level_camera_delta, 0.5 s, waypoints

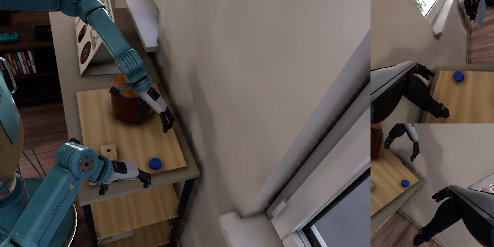R -57 786 423, 0 100 0, 94 0 34, 96, tips 15 -12 123, 21 106 124, 4 106 125. L 7 814 688, -1 100 0, -92 -1 40, 89, tips 15 5 124, 24 -98 126, 6 -99 125. Camera 955, 11 76 65, 99 -14 0

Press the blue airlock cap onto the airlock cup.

R500500500500500500500 L523580422501506498499t500500500i500501500m500500500
